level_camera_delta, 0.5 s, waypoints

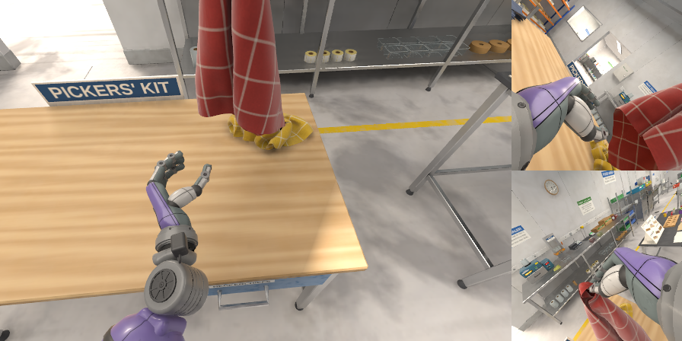R -12 -47 420, -42 52 74, 86 -2 50, 0, tips 17 42 125, 22 55 126, 6 48 123, -12 47 122. L -126 365 301, 41 1 91, 91 3 -42, 50, tips 15 -15 124, 21 -79 126, 4 -79 125, -13 -80 121. Base. Head -5 52. Camera 1384, 0 79 62, 100 0 0

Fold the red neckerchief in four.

R500500500498502502500t503539477i497473487m499492495 L500499499500497496501t500501500i500500500m500501500r500500500 B500500500 E499500
